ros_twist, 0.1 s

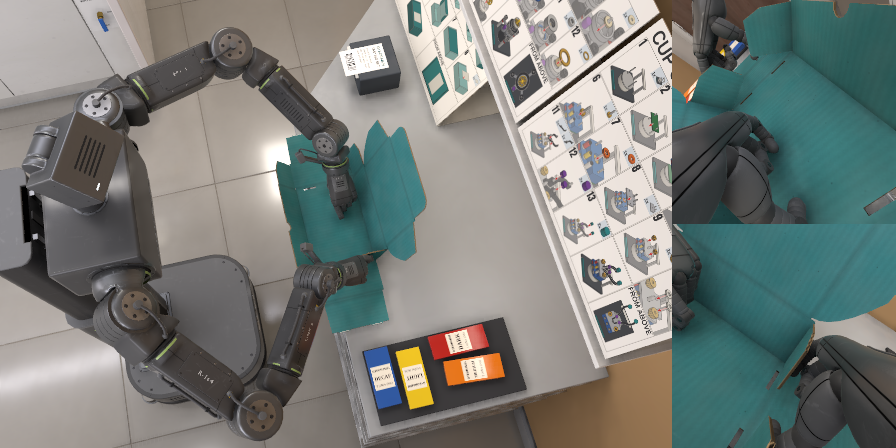R 514 -123 30, -2 24 -97, 100 9 0, 32, tips 13 9 91, 13 70 92, 5 37 62, -8 33 56, -18 33 50. L 523 54 0, 0 5 -100, -4 100 5, 32, tips 13 -7 91, 13 -68 89, 5 -37 63, -8 -34 56, -18 -33 50. Base. Camera 395 -561 1534, 7 34 -94, 97 -23 -1

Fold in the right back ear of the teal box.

right_twist: {linear: {x: 0.060, y: 0.133, z: -0.045}, angular: {x: 0.00, y: 0.00, z: 0.00}}
right_gripper: {position: 0.032}
right_thumb: {thumb_x: 0.000, thumb_y: 0.000, thumb_z: 0.000}
right_index: {index_x: 0.000, index_y: 0.000, index_z: 0.000}
right_middle: {middle_x: 0.000, middle_y: 0.000, middle_z: 0.000}
right_ring: {ring_x: 0.000, ring_y: 0.000, ring_z: 0.000}
right_little: {little_x: 0.000, little_y: 0.000, little_z: 0.000}
left_twist: {linear: {x: 0.000, y: 0.000, z: 0.000}, angular: {x: 0.00, y: 0.00, z: 0.00}}
left_gripper: {position: 0.042}
left_thumb: {thumb_x: 0.000, thumb_y: 0.000, thumb_z: 0.000}
left_index: {index_x: 0.000, index_y: 0.000, index_z: 0.000}
left_middle: {middle_x: 0.000, middle_y: 0.000, middle_z: 0.000}
left_ring: {ring_x: 0.000, ring_y: 0.000, ring_z: 0.000}
left_little: {little_x: 0.000, little_y: 0.000, little_z: 0.000}
cmd_vel: {linear: {x: 0.000, y: 0.000}, angular: {z: 0.00}}
